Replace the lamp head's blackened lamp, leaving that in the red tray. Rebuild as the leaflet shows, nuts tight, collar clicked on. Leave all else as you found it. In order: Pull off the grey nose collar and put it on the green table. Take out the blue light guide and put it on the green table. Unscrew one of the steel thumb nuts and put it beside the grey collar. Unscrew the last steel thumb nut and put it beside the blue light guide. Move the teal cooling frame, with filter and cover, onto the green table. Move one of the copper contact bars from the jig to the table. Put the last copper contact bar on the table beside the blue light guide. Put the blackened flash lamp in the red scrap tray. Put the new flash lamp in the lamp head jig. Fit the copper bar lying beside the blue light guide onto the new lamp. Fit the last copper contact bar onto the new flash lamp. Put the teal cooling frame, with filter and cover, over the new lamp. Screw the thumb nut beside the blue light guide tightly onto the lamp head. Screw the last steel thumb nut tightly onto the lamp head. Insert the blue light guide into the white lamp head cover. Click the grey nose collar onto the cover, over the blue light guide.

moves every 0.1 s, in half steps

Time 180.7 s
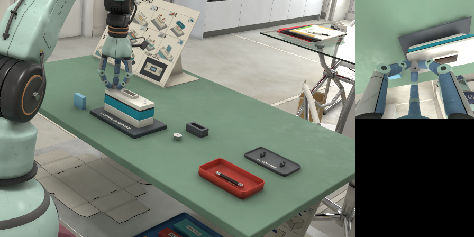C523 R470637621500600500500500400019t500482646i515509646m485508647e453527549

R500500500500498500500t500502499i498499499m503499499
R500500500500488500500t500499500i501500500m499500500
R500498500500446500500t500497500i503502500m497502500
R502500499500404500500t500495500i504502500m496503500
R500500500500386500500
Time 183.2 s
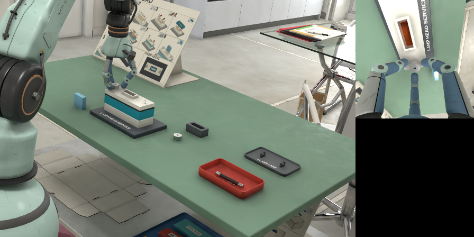C523 R470636621500600500401500486033t500475647i521512646m478512647e453527549

R500500500499380498500t500506500i496498500m505498500
R500500500499382498500
R500500500500390500500t500506500m505497500
R500500500500432500500t500506500i496498500m505497500
Rt500504500i496498501m505497500
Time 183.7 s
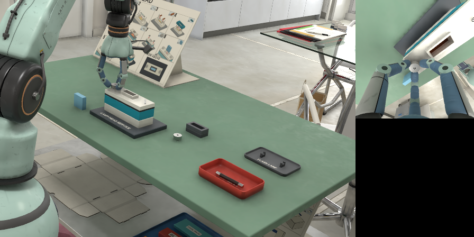C523 R470636621500600500454500411023t500481647i518510646m483510647e453527549

R500500500500496500500t500500499i496498500m501499499
Rt500504498i498499499m504498498
R500502500t500508497i494496496m508495496
Rt500512495i490494494m513493494
Rt500509496i492495496m510494495
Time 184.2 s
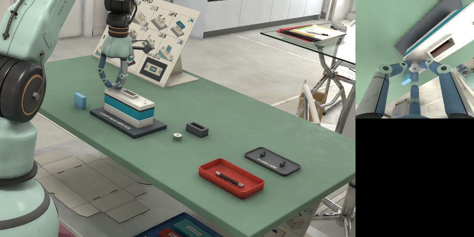C523 R470636621500600500458500409019t500483647i516509646m485509647e453527549

R500500500500526500500t500511495i489493494m513492493
R500500500500568500500t500512494i488493493m514491492
R500500500500598500500
R500500500500610500500i486493493m514490492
R500500500500610500500t500514494i484491492m516488491
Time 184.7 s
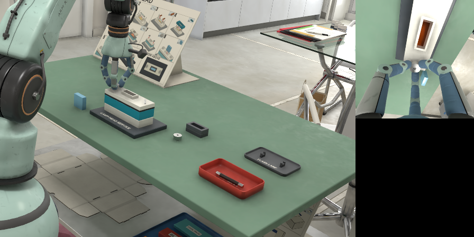C523 R470637621500600500407500463019t500484647i516509646m485510647e453528549

R500500500501608502500t500515493i483490490m517487489
R500500500501608502500t500516492i482490489m518486488
R500500500500610500500
R500500500500610500500
R500498500500610500500
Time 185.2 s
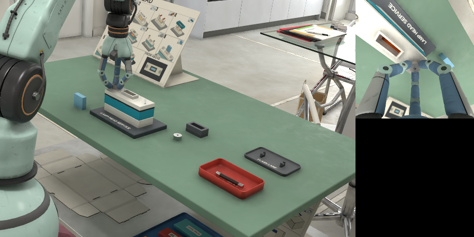C523 R470637621500600500420500560018t500484647i515509646m486510646e453527549

R500498500500608500500
R500500500501610502500
R500500500501608502500
R500498500500610500500
R500498500500608500500
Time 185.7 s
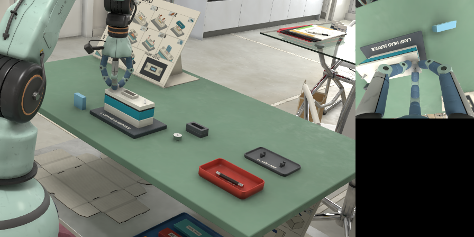C523 R470637621501600500510500599018t500484647i515509646m486509646e453527549

R500500500501610502500
R500498500501608502500m517485489
R500498500500608500500
R500500500500596500500
R500498500501578502500
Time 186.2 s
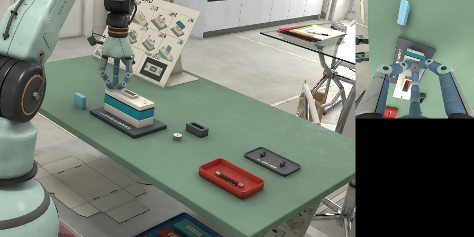C523 R470637621500600500587500550018t500484647i515509646m486510646e453528549

R500498500503562500500
R500500500502558499500
R500498500500558500500
R500498500500556500500i481491490m515484489
R500500500500556500500
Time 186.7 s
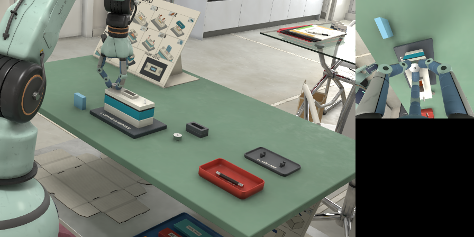C523 R470637621500600500600500498018t500484647i516508646m487510646e453527549

R500498500500556500500
R501498502500548500500i480492489m514482489
R501500502500534500500
R500498500500524500500
R500498500500520500500
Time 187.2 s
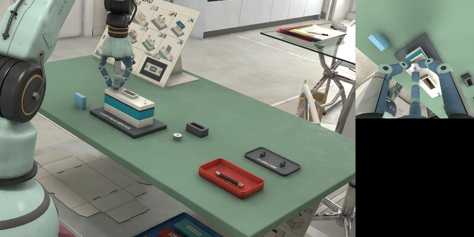C523 R470637621500600499593500464018t500483647i516507646m487510646e453527549

R500500500500494500500
Ri480493489m513481489
hold
R500500500
hold
Rt500511495i487495493m511490493
Rt500503499i497499499m502497499
Rt500498500i501501500m499501500
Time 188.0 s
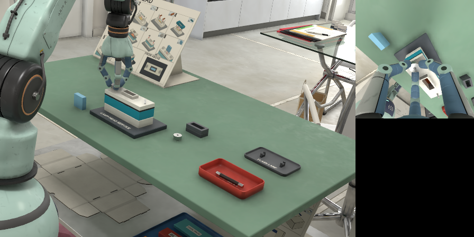C523 R470637621500600500595500468020t500483647i516509646m485510647e453528549

Rt500496500i503502500m497501500
Rt500493500i506503500m494502500
Rt500492499i507504500m493502499
Rt500495500i504502501m495502500
Rt500499500
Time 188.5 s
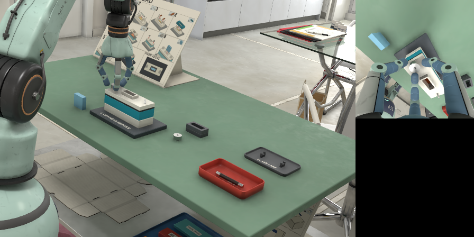C523 R470637621500600500595500468035t500474647i522513647m479513646e453528549

R500496500
R500480500
R509464492500490500500t500498500i501501500m498501500
R535460473500458500500
R564468454500428500500
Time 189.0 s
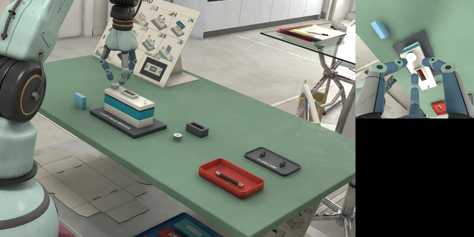C523 R475629617500600500599500489037t500473647i523513647m477513647e454524545

R586484441500412500500
R595500433499408498500
R597504429499406498500
R595506430499406498500
R597512432499406498500
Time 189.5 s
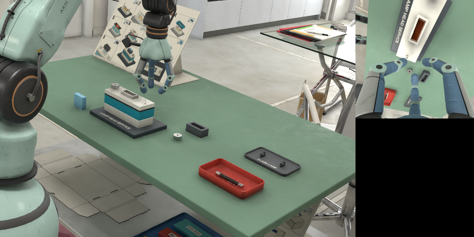C523 R501629599500600501572500569038t500473647i523514647m477514647e462520536

R594530434499404498500
R576560447499406498500
R559584458499414498500
R542584470499438498500
R530570477499460498500
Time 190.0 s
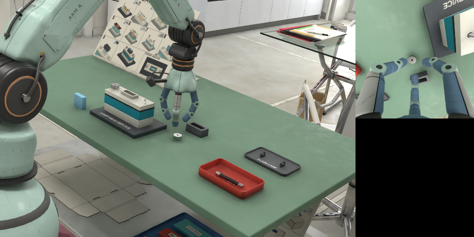C523 R518647586499600500508500600038t500473647i523514647m477514647e474527536

R515536487
R503510497
hold
hold
R500516503500498500500
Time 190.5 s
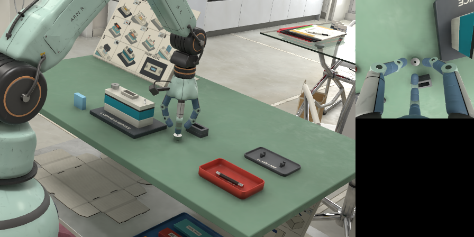C523 R519650585500600500504500600038t500473647i523514647m477514647e476529537

R501534504
R501536504
R500528500t500506500i495497500m504497500
R500516500
Rt500506500i495497500m504497500
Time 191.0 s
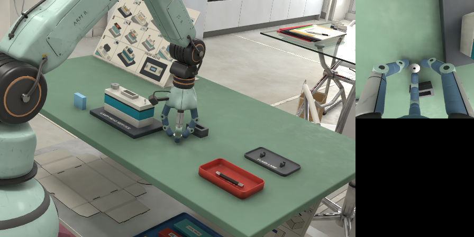C523 R520657586500600500504500600030t500478647i520512647m479512647e478533539

Rt500506500i495497500m504498500
Rt500506500i495497500m504498500
Rt500506500i495497500m505498500
Rt500506500i494497500m505498500
Rt500503498i496497497m503498498
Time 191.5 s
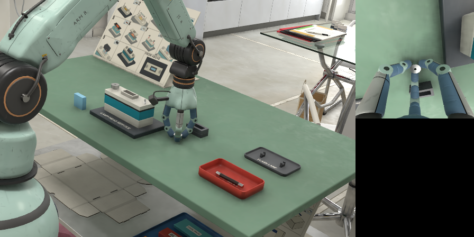C523 R520657586500600500504500600020t500484648i515509648m483510648e478533539

Rt500506496i492495495m507495496
Rt500509494i488493492m511493493
hold
Rt500509496i489494494
hold
Rt500508497m511494495
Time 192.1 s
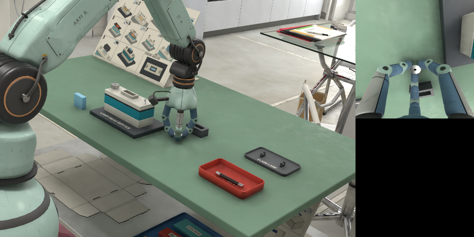C523 R520657586500600500504500600018t500484646i514508646m483509646e478533539

hold
R500498500
R500488500
R500474500500496500500
R496456501500482500500
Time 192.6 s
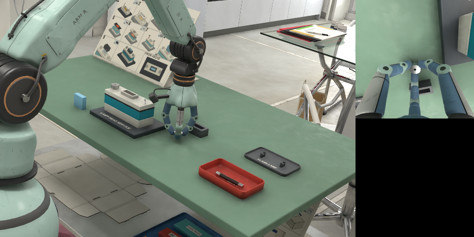C523 R520655586500600500502500600018t500484646i514508646m483509646e478532539

R490444503500462500500
R482442507499430498500
R476444509499404498500
R475446511498394501500
R473450512498392501500
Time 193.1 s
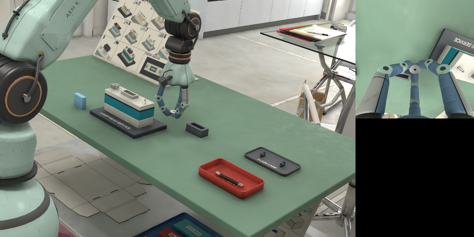C523 R515639588500600500437500578018t500484646i514508646m483509646e471523534

R468452514500390500500
R463456515500390500500
R457466518500390500500
R453478522499392498500
R447486524497390500500
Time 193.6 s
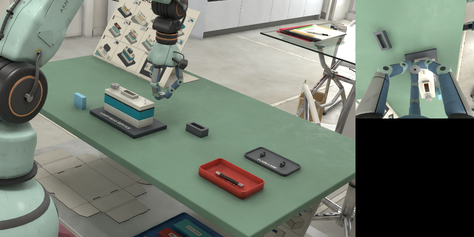C523 R504629593501600500401501485018t500484646i514508646m483509646e464518532

R447496521498398501500
R459512516501432502500i489495495
R471524512501468502500
R484518509
R495506504
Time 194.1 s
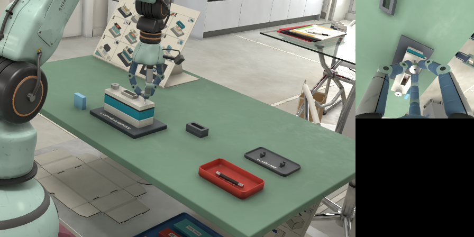C523 R494632597500600500422500437019t500484646i514509646m483509646e461518534

Rt500507497i491496496m510494495
Rt500506497i493497497m508495496
R502500499500498500500
R503502500500490500500
R503502500500480500500
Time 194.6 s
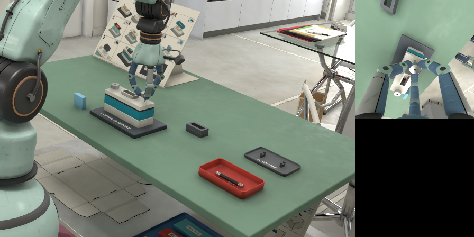C523 R494632597500600500426500433019t500484646i515509647m483509646e461518534

R503502500499476498500
R504502499499478498500
R503506500500486500500
R501508502
R500508500
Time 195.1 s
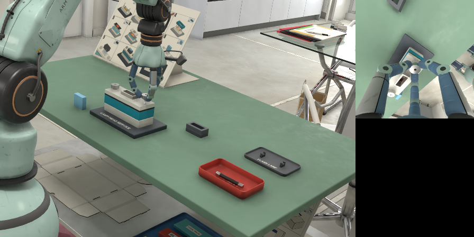C523 R495634597500600500435500424019t500484646i515509647m483509646e462519535

R500508500
R500510500
R500512500
R500510500
R500508500
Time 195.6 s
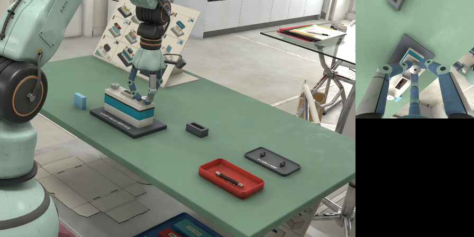C523 R495636597500600500435500424019t500484646i514509647m483509646e462520536

hold
Ri492495496m511495495
Rt500507497i490494495m512495495
Rt500508497m513494494
R502502499500508500500t499508496i489494494
R500502497500550500500t499509496i488494494m514493493
R500502497500594500500
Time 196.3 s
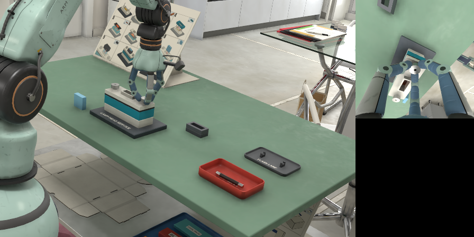C523 R495636597500600500418500443018t500485646i514508646m483510646e462520536

R500502497500616500500
R499500498500618500500
R499500498500620500500
R499502498500620500500
R498502501502618499500
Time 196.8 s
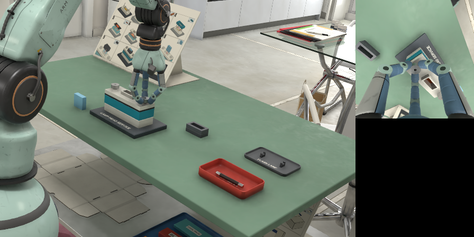C523 R494636596500600500412500548018t500485646i515508646m484510646e462520536

R498500501502618499500
R498500501501622502500
R500502503501620502500
R500502503500620500500
R500500503500618500500i486497494m512491493
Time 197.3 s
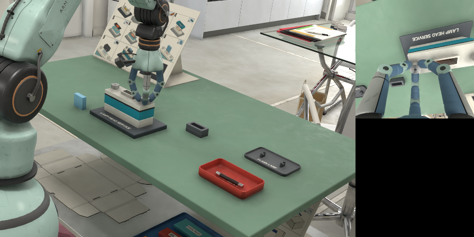C523 R494636596500600499506501600018t500485646i515508646m484510646e462520536

R500500503501618502500
R503502503503618500500
R503500503502618499500
R503500503500618500500
R503502503500620500500m511492494
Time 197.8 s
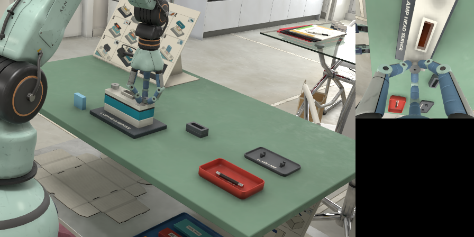C523 R494636597500600500592500539018t500484646i515508646m484509646e462520536

R504500502500622500500
R504500502502622499500
R503502500502618499500
R503500500503620500500
R504500499501622502500
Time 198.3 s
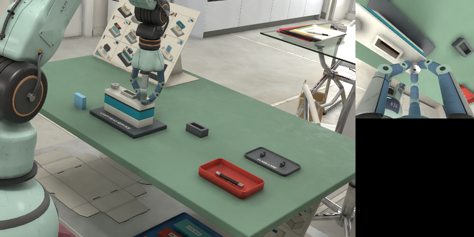C523 R494636597500600500575500434018t500484646i514508646m483509646e462520536

R504500499500620500500
R503500497500620500500
R502500499500620500500
R502500499500610500500
R502500499500570500500
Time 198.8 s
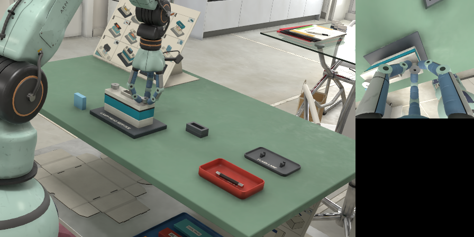C523 R495636597500600500479500402018t500484646i513509646m483509646e462520536

R502500499500524500500
Rt499508497i491497496m512494495
Rt499506497i493498497m510496496
Rt500505498i495498498m508497497
R500502500500498500500t500502499i498499499m503499499
R500502500500488500500t500499500i501500500m499500500
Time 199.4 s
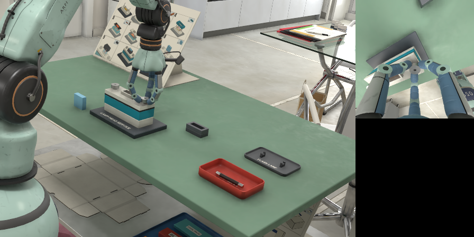C523 R495636597500600500477500403020t500484646i514509647m482509646e462520536

R499500498500448500500t500497500i502501500m497501500
R499500498500406500500t500495500i504502500m496502500
R499500498499388498500t500493500i506503500m495504500
R499500498499382498500t500494500m497503500
R498500501500378500500t500497500m501501500
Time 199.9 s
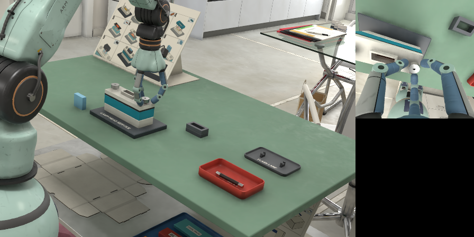C523 R494636597500600500563499422033t500475647i520512647m477513646e462520536

R498500501500380500500m502500500
R500500500500380500500i501500500
R500500500500384500500
R500500500500380500500
R500498500499382498500
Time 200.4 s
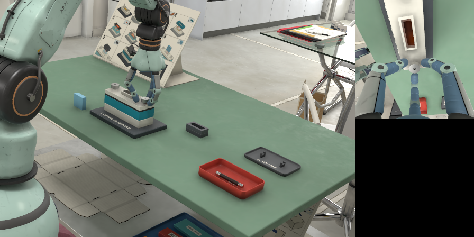C523 R494636597500600500597500523033t500475647i521512647m479512646e462520536

R500498500499380498500
R500500500498380501500
R500500500498382501500
R500500500499382498500
R500500500499382498500
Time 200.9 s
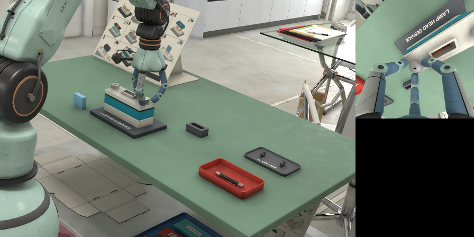C523 R494636597500600500532500595033t500475647i521512647m479512646e462520536

R500500500500382500500
R500500500500382500500
R500500500499382498500
R500500500499384498500
R500500500500382500500
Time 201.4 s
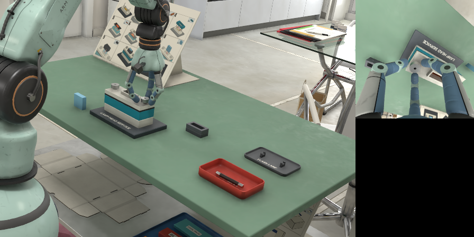C523 R494636597500600500422500563033t500475647i521512647m479512646e462520536

R500498500498382501500
R500498500499382498500
R500500500499382498500
R500500500500382500500t500505500i496497500m504498500
R500500500500382500500
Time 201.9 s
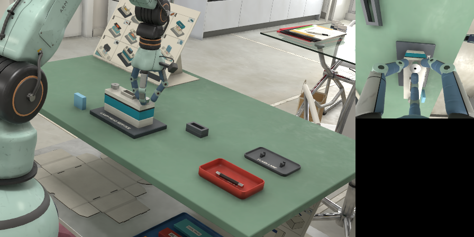C523 R494636597500600500410500457029t500478647i520511647m480512646e462520536

R500500500500390500500t500505500i496497500m504498500
R500500500500430500500t500505500i495498500m504498500
Rt500505500i495498500m504498500
Rt500505500i499500500m499500500
R500500500500500500500t500502499i496498498m503498498
Rt500506496i492495495m509495495
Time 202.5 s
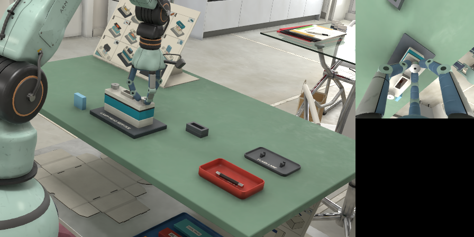C523 R494636597500600500435500424022t500483647i516510647m482510647e462520536

R499500498500508500500t500509495i487492493m514492493
R499500498500550500500m513493494
R500498500500594500500
R500498500500616500500
R500500500500620500500m511494495
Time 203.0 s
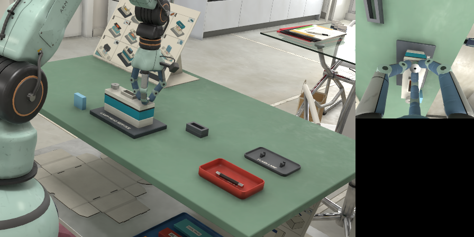C523 R494636597500600500404500472019t500483646i516508646m485509646e462520536

R500500500500620500500
R500498500500618500500
R500498500501620502500
R500500500501618502500
R500500500500618500500
